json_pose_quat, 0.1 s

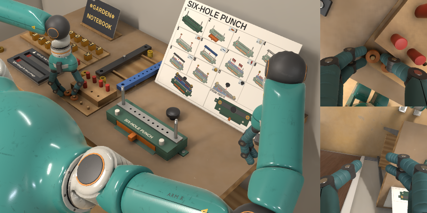R 381 -413 213, 0 0 -100, -25 97 0, 40, tips 0 -29 146, 12 28 146, -12 28 146. L 355 304 23, 0 0 -100, 59 -80 0, 22, tips 0 20 146, 12 -20 147, -12 -19 147. Base. Camera -252 -721 909, 55 54 -64, 71 -71 1
{"right": {"position": [0.381, -0.413, 0.213], "rotation": [0.001, -0.127, 0.992, 0.000], "gripper": 0.040, "thumb": [0.000, -0.029, 0.146], "index": [0.012, 0.028, 0.146], "middle": [-0.012, 0.028, 0.146]}, "left": {"position": [0.355, 0.304, 0.023], "rotation": [0.000, 0.950, 0.312, 0.001], "gripper": 0.022, "thumb": [0.000, 0.020, 0.146], "index": [0.012, -0.020, 0.147], "middle": [-0.012, -0.019, 0.147]}, "base": [0.000, 0.000, 0.000]}

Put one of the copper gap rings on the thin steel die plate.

{"right": {"index": [0.012, 0.028, 0.147], "middle": [-0.012, 0.028, 0.147]}, "left": {"position": [0.355, 0.304, 0.021], "rotation": [0.000, 0.950, 0.312, 0.000], "gripper": 0.003, "thumb": [0.000, 0.014, 0.145], "index": [0.012, -0.014, 0.146], "middle": [-0.012, -0.014, 0.146]}}
